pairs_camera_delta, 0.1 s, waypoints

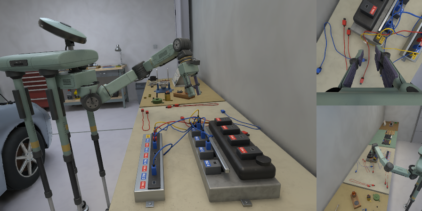R 179 -66 1011, 25 96 -9, -87 18 -46, 31. Base. Camera 447, -8 -95 -29

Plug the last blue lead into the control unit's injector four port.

position x=+7 y=-27 z=+26 rotation rx=+7.9 ry=-16.6 rz=+1.7 | base forward=+0 left=+0 turn_left=+0.0
